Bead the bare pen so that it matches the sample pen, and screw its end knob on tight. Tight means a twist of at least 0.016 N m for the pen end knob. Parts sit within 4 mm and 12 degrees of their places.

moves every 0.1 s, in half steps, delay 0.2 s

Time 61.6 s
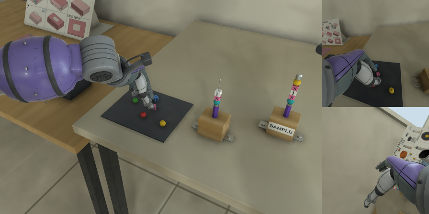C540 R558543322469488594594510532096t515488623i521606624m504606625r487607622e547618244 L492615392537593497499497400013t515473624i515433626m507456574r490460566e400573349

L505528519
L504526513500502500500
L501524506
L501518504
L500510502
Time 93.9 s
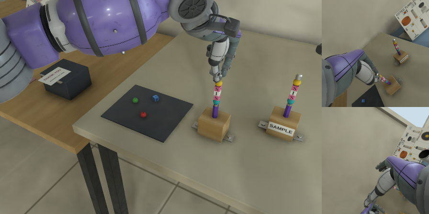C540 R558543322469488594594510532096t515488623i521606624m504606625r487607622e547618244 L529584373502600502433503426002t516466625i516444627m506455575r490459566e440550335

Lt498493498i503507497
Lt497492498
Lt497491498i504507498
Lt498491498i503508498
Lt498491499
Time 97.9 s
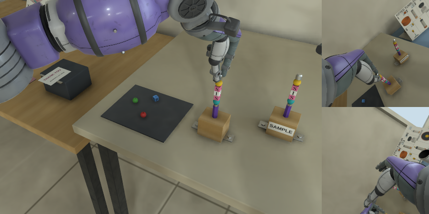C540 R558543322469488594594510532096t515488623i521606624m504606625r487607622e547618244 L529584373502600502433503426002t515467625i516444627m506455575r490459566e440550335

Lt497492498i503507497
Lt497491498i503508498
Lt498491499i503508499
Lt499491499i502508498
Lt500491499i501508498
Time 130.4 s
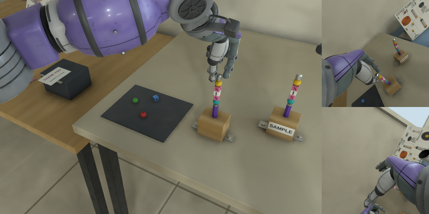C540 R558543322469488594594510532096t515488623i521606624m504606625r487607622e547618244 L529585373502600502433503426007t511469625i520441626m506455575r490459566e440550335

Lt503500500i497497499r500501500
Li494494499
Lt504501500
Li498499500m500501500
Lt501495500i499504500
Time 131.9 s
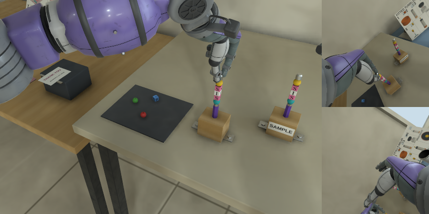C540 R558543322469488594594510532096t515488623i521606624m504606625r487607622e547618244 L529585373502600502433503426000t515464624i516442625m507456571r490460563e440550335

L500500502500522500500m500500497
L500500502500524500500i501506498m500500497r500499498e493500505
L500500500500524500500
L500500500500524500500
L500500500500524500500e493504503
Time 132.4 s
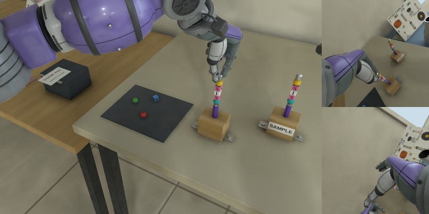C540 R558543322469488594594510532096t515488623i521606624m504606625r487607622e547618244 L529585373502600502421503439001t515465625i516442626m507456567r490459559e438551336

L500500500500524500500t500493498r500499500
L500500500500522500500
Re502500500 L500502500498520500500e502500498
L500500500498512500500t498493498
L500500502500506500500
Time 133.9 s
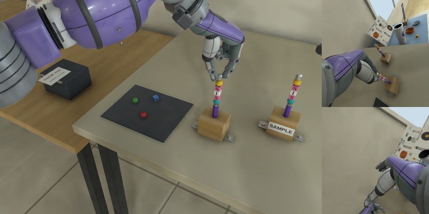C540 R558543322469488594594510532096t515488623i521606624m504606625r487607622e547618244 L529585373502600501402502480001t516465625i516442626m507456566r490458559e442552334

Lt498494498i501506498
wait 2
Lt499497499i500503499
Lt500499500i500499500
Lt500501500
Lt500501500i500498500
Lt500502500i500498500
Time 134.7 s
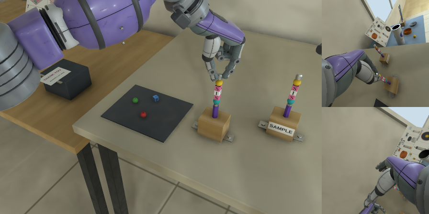C540 R558543322469488594594510532096t515488623i521606624m504606625r487607622e547618244 L529585373502600500402502481002t516466625i516442626m507456566r490458559e442552334

Lt499503500i499497500
Lt499504499i499496500m500500502r500501503
Lt499502499m500499504r500501505
Lr500501505
Lt500499500m500499503r500501504
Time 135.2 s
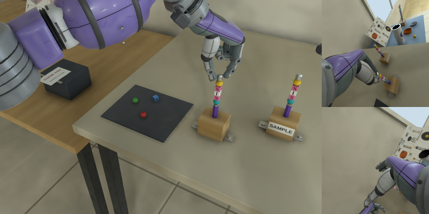C540 R558543322469488594594510532096t515488623i521606624m504606625r487607622e547618244 L529585373502600500402502481008t515470625i515438626m507456567r490459560e442552334

hold
Lm499500502
Lr500500501
Lm500500502
hold
L498492500t500506500i500495500m500500501
L498478500t500511500i500489500m500501501
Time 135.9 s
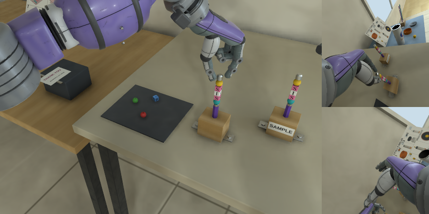C540 R558543322469488594594510532096t515488623i521606624m504606625r487607622e547618244 L529585373502600500402502481008t515469624i515437626m506456573r490460566e442552334

L493458495503500496500t500512500i500488500
L484444487508500491500i500492500m500501501e449472528
L469436479510500485500e410464542
L453440468513500484500
L446446459513500482500
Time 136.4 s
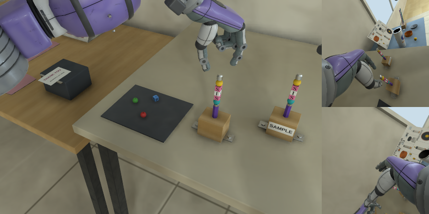C540 R558543322469488594594510532096t515488623i521606624m504606625r487607622e547618244 L526574371508600505402509481026t515482624i515424626m506457574r490460566e433546338

L442454456513500480500
L444464457514502478500
L453478464513502480500
L466484472513502482500
L482494483
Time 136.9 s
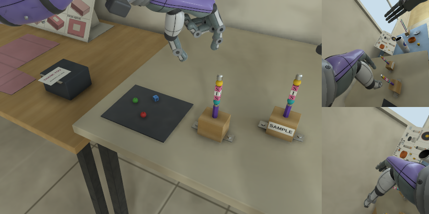C540 R558543322469488594594510532096t515488623i521606624m504606625r487607622e547618244 L513563361525595518405528484027t515482624i515424626m506457574r490460566e406542345

L495498493503500496500
L500500500
hold
hold
hold
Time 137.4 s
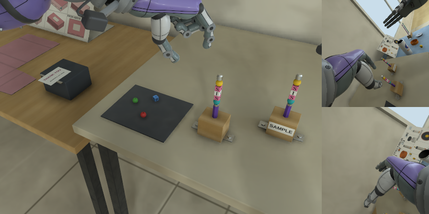C540 R558543322469488594594510532096t515488623i521606624m504606625r487607622e547618244 L511562359529593522407533485027t515482624i515424626m506457574r490460566e402542345

hold
hold
hold
hold
hold
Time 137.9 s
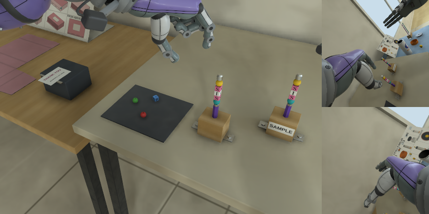C540 R558543322469488594594510532096t515488623i521606624m504606625r487607622e547618244 L511562359529593522407533485027t515482624i515424626m506457574r490460566e402542345

hold
hold
hold
hold
hold
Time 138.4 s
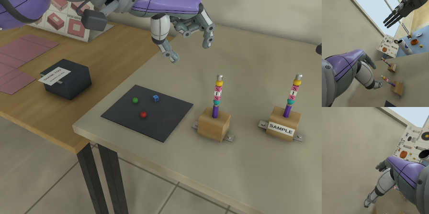C540 R558543322469488594594510532096t515488623i521606624m504606625r487607622e547618244 L511562359529593522407533485027t515482624i515424626m506457574r490460566e402542345

done
